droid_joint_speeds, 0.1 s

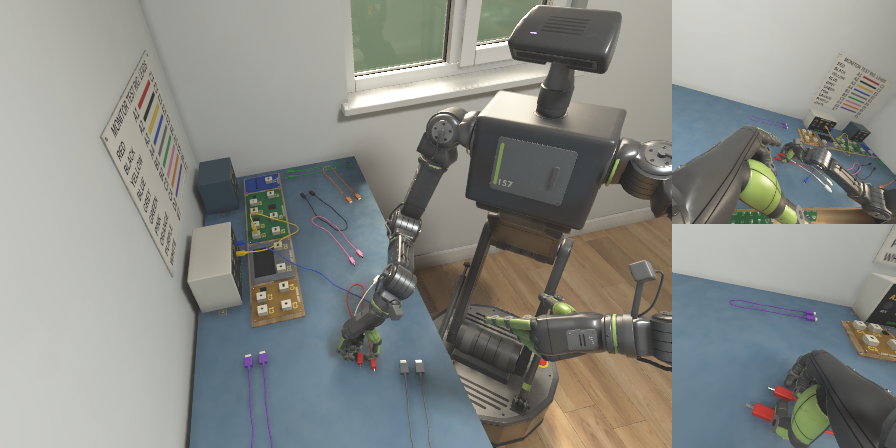R joints 15 15 -23 101 -14 -80 89, 537 -206 -3, 36 25 -90, 55 -84 -1, 8, tips 18 31 106, 18 65 108, 6 43 74, -10 40 66, -22 40 59. L joints 67 53 -60 100 126 -55 18, 448 83 288, -49 -71 -50, -82 57 0, 72, tips 15 12 123, 15 -106 124, 6 -43 75, -10 -40 66, -22 -39 60. Torso joints 426. Base. Camera 976 112 898, -60 -47 -65, -56 83 -9

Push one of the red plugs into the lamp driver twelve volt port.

[0.00, 0.00, 0.00, 0.00, 0.00, 0.00, 0.00, 0.91, 0.000, 0.000, 0.000, 0.000, 0.000, 0.000, 0.000, 0.000, 0.000, 0.000, 0.000, 0.000, 0.000, 0.000, 0.000, 0.00, 0.00, 0.00, 0.00, 0.00, 0.00, 0.00, 0.25, 0.000, 0.000, 0.000, 0.000, 0.000, 0.000, 0.000, 0.000, 0.000, 0.000, 0.000, 0.000, 0.000, 0.000, 0.000, 0.000, 0.000, 0.000, 0.00]
